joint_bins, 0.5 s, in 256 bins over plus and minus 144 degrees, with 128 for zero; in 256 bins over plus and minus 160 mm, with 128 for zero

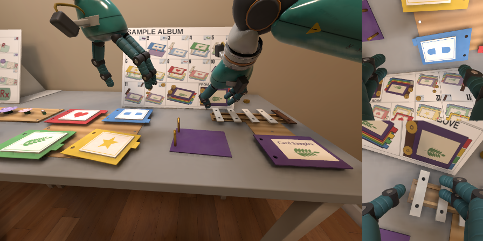R joints 63 43 -50 114 -148 95 -36, 537 -136 58, 60 -8 -80, 16 -96 21, 50, tips 0 -34 146, 12 32 147, -12 32 147. L joints 82 51 -54 101 81 -88 -48, 512 109 125, 18 -16 -97, 38 92 -8, 109, tips 0 64 145, 12 -62 147, -12 -63 147. Torso joints 473. Base. Head -3 30. Camera 198 -5 190, 87 -4 -50, -5 -100 0

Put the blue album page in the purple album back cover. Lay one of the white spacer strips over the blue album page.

128 128 128 128 128 128 128 101 128 128 128 128 128 128 128 128 128 131 124 123 113 131 124 72 221 128 128 128 128 128 128 128 128 128 128 128 128 128 128 128
